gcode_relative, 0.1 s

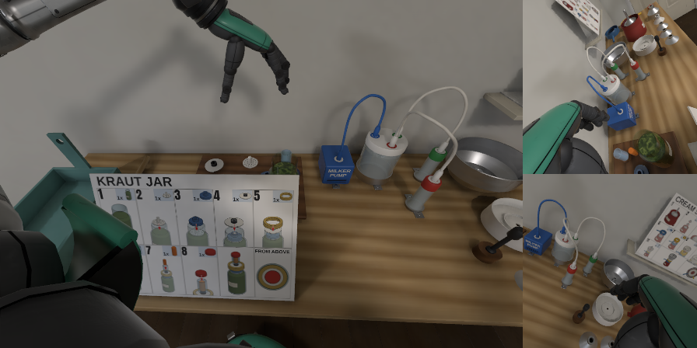R 434 -369 396, -1 16 -99, 96 29 4, 96, tips 15 -12 123, 21 106 124, 4 106 125, -13 107 122, -28 104 102. L 451 262 377, 0 0 -100, -71 70 0, 96, tips 15 12 123, 21 -106 124, 4 -106 125, -13 -107 122, -28 -104 102. Base. Head 30 42. Camera 103 41 575, 59 37 -72, 50 -87 -4

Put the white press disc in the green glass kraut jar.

T1 G91 G1 X2.5 Y14.2 Z-3.2 A-0.8 B-0.5 C3.8 S96.0
